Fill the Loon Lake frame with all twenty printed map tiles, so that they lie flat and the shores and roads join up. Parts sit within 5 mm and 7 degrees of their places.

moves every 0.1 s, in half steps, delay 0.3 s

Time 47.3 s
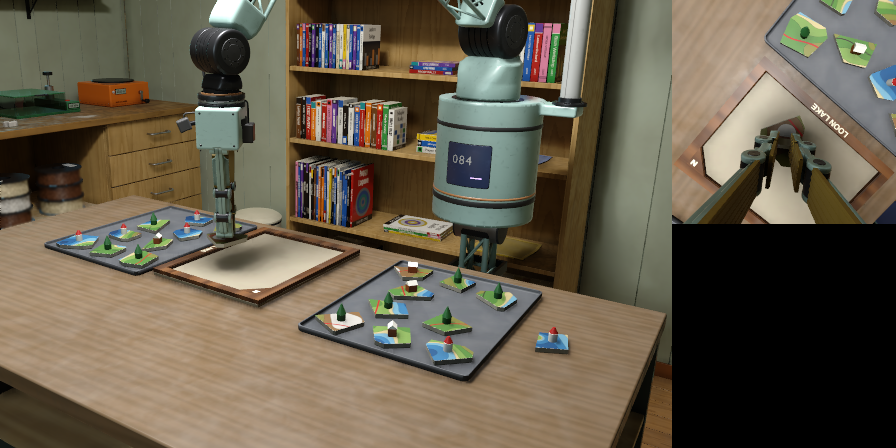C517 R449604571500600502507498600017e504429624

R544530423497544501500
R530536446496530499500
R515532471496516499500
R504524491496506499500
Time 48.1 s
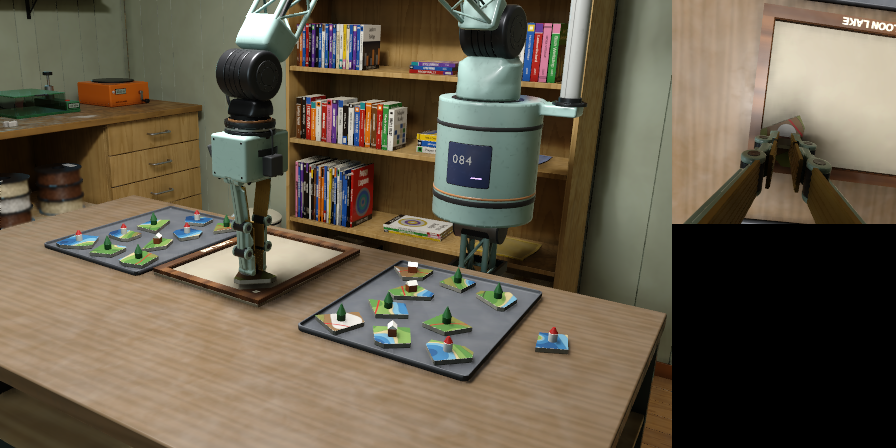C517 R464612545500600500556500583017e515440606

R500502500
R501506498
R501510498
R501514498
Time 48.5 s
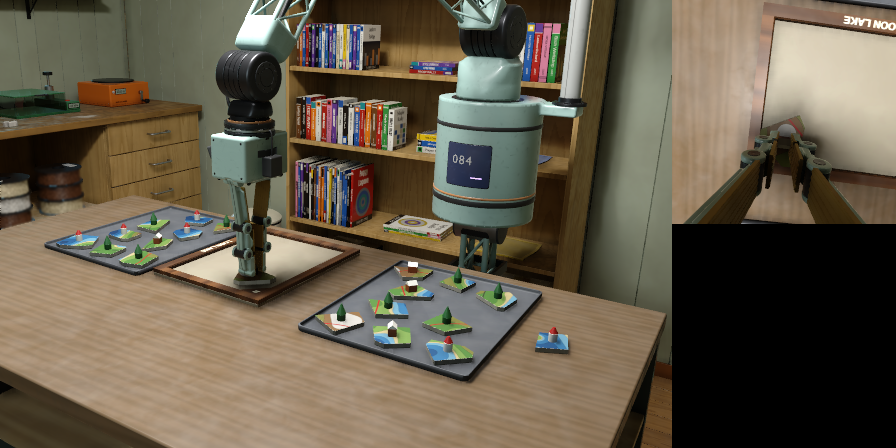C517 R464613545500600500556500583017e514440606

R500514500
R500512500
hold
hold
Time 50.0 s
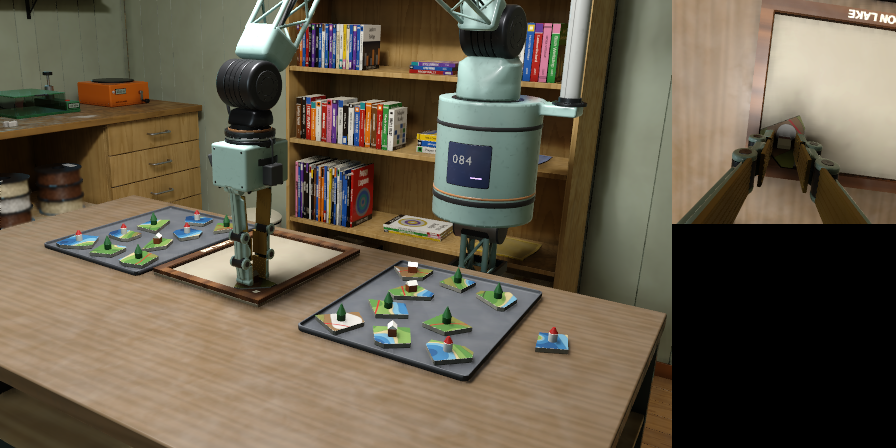C517 R464616545500600500556500583032e514443605

R499458504
R494470523501502498500
R486484544501506498500
R476494573500508500500
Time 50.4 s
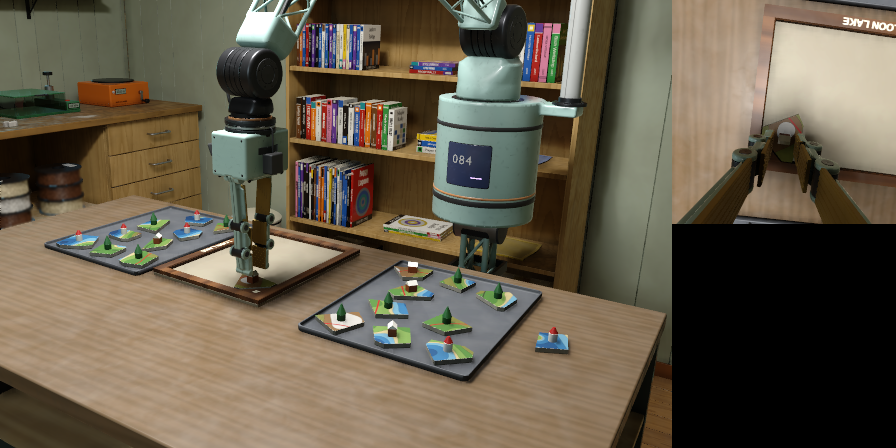C517 R464610545500600500556501583033e515439606

R472498597500510500500
R469498612500512500500
R468500616501514498500
R467502618503514499500
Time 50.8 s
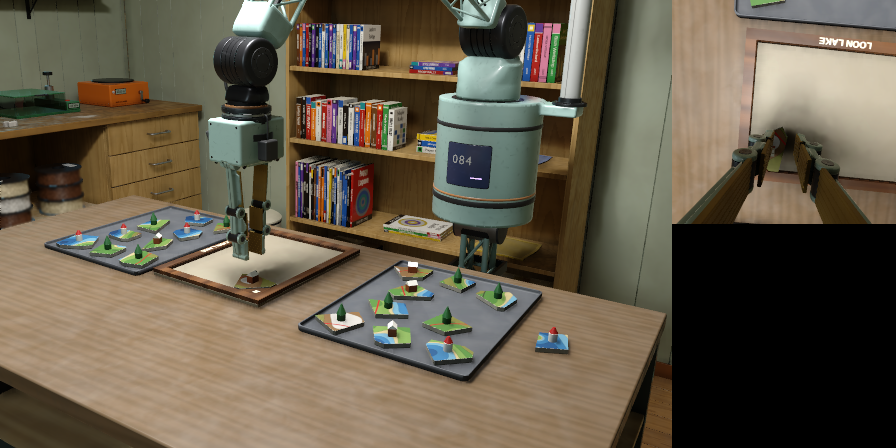C517 R461607556500600500560501580032e513433612

R464498619503512499500
R465500617503512499500
R465500617504512498500
R465500617504512498500
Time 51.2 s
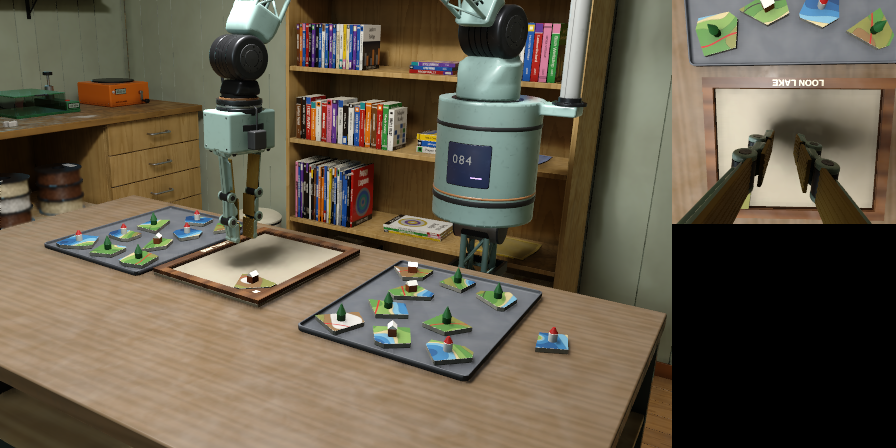C517 R454607581499600498567502574032e505426625

R464500619503512499500
R467502618504514501500
R467504614504514501500
R470506603503512499500
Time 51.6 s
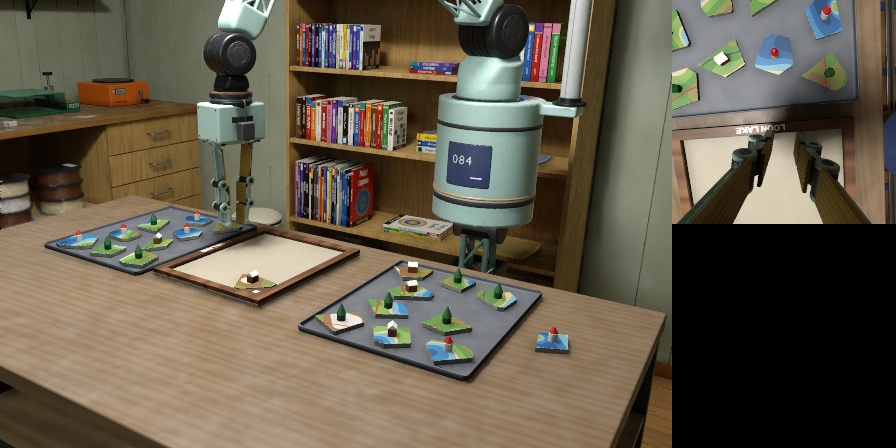C517 R446607606500600498573501568032e497421640

R474506589503508499500
R482506558504506501500
R491506528
R497504508
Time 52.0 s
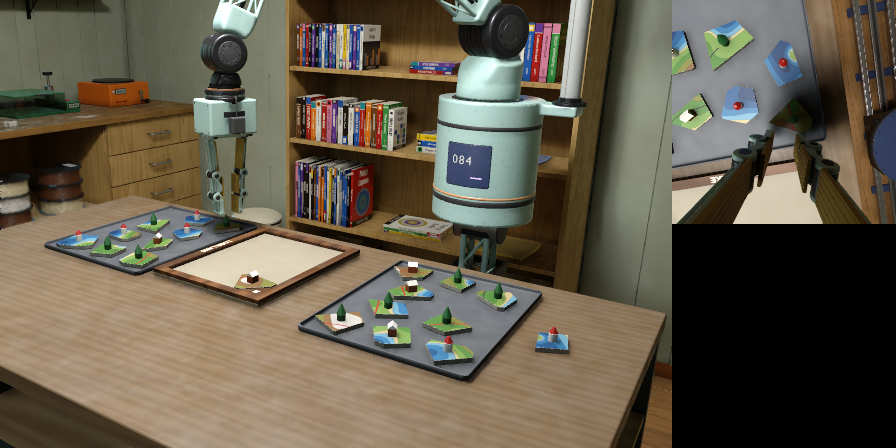C517 R440608629500600498579501561032e490419655

R499500502
hold
hold
R500506500
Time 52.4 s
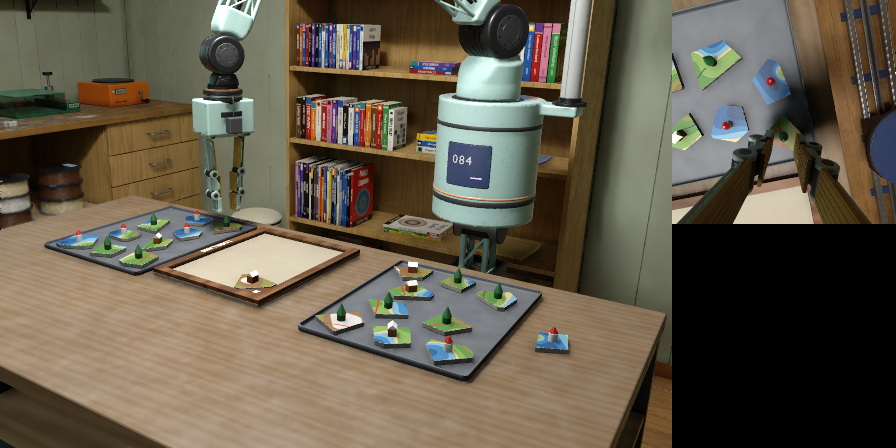C517 R438609635500600499581500559032e487419660

R501516498
R499530497
R498540499
R499536502
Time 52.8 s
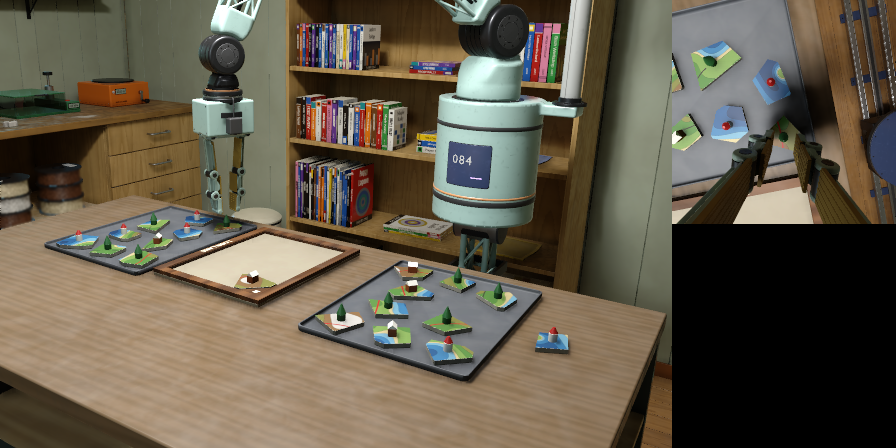C517 R438609635500600500580500559032e487420659

R502522501
R500508500
hold
hold
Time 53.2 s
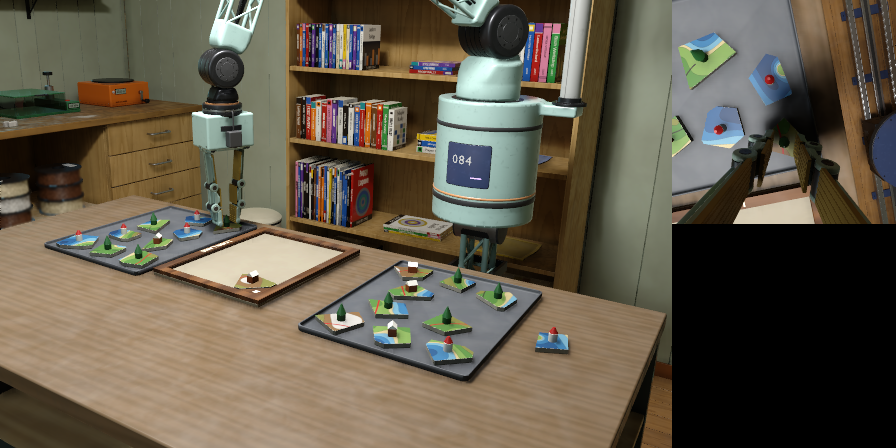C517 R438617635500600501581499559032e484425657

R502498501500500500468
hold
R500500500
hold
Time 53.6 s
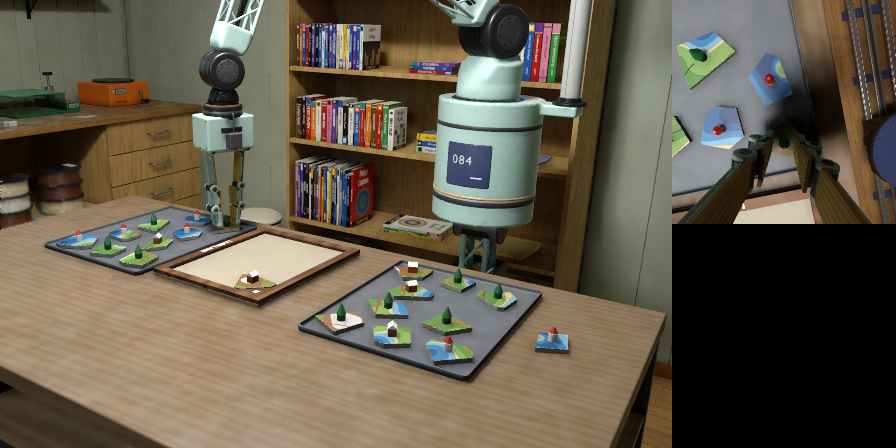C517 R438617635500600500580500559032e483426657

hold
hold
hold
hold
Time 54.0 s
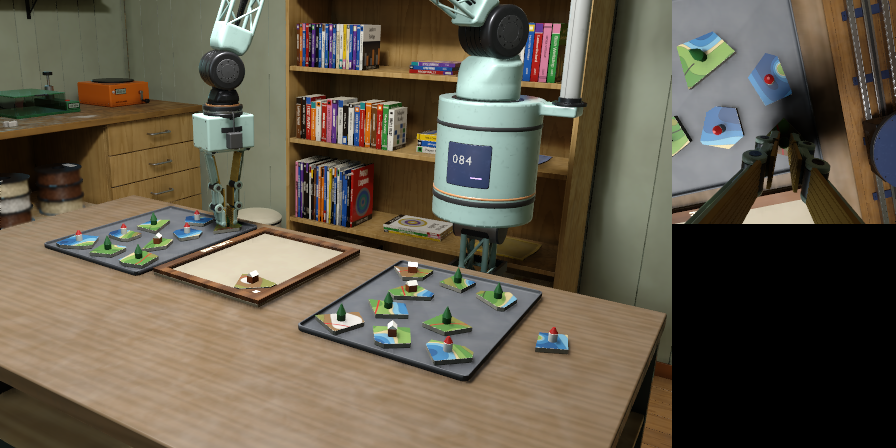C517 R438617635500600500581500559015e483426657

R501488491500498500500
R504472481500494500500
R508454454500486500500
R511446425500476500500
R516452399501468498500
R520464387501462498500
